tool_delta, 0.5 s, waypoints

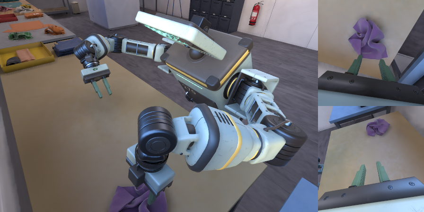R -232 436 648, 43 67 -60, -81 0 -59, 32. L -36 449 233, -15 99 -3, 66 8 -75, 49. Base. Camera 626, 0 61 79, 100 0 0

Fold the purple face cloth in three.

R500500500 L483523520499505495500
